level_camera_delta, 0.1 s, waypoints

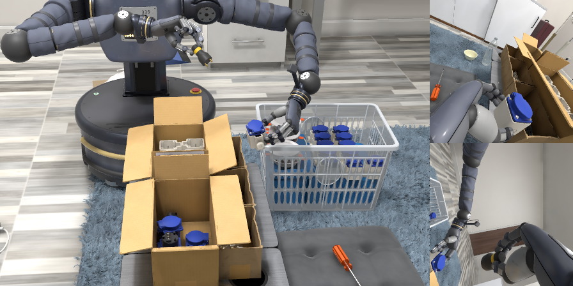R -55 621 1594, 66 51 -55, 75 -51 43, 15, tips 15 31 124, 22 60 126, 6 61 125, -10 43 56, -22 42 51. L 156 858 1516, -85 50 -17, -27 -14 95, 49, tips 13 -16 124, 23 -83 126, 6 -78 125, -9 -41 57, -21 -40 52. Camera 1254, 0 51 86, 100 -1 0

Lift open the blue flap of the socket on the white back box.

R522500508500500500486t502533485i499481492m500482491r500500500l500500500 L491468505516498489485t509450479i498531493m499526491r500500500l500500500
